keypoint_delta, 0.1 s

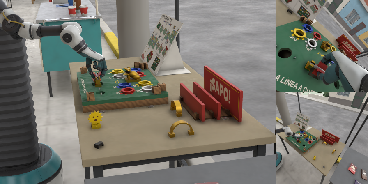R -209 514 1823, 1 100 -6, 99 0 14, 14, tips 15 31 123, 24 62 125, 6 59 124, -10 43 56, -22 42 50. Base. Camera 600, -1 31 95, 100 4 0

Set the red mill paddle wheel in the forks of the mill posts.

R500485500492501500508501502t501495500i500505500m500505500r500500500l501500500 B500500500
